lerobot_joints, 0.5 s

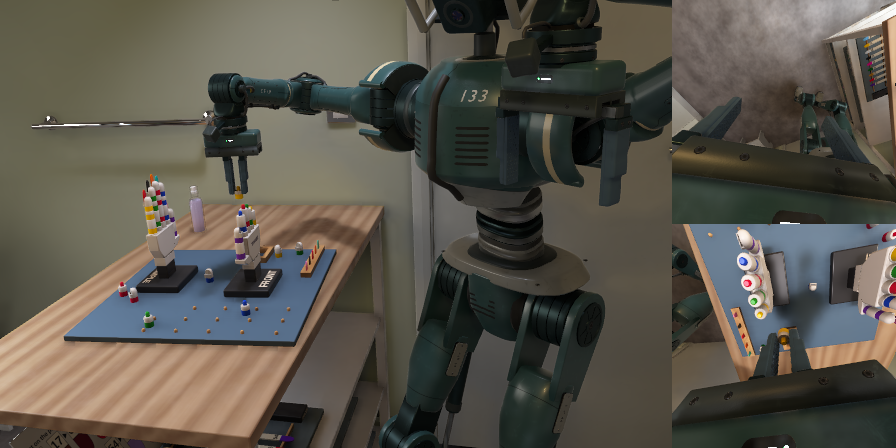R joints 94 92 -82 120 -84 100 -21, 328 -417 214, 1 0 -100, 76 -65 1, 15. L joints -3 120 23 105 124 -99 25, 352 386 373, 0 0 -100, 0 -100 0, 110. Torso joints 438. Base. Camera 891 771 552, -53 -78 -32, -81 58 -7
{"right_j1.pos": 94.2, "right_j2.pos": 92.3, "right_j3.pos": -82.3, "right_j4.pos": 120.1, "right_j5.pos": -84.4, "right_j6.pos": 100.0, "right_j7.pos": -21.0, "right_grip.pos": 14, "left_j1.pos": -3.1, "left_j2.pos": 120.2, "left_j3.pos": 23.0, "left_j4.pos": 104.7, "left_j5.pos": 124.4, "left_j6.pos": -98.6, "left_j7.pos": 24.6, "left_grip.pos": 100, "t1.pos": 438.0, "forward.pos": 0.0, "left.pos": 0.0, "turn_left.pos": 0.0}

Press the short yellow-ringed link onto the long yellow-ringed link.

{"right_j1.pos": 94.7, "right_j2.pos": 88.7, "right_j3.pos": -80.0, "right_j4.pos": 124.7, "right_j5.pos": -81.5, "right_j6.pos": 101.3, "right_j7.pos": -8.1, "right_grip.pos": 0, "left_j1.pos": -3.0, "left_j2.pos": 120.2, "left_j3.pos": 23.0, "left_j4.pos": 104.8, "left_j5.pos": 124.4, "left_j6.pos": -98.7, "left_j7.pos": 24.6, "left_grip.pos": 100, "t1.pos": 438.0, "forward.pos": -0.1, "left.pos": 0.0, "turn_left.pos": 0.0}
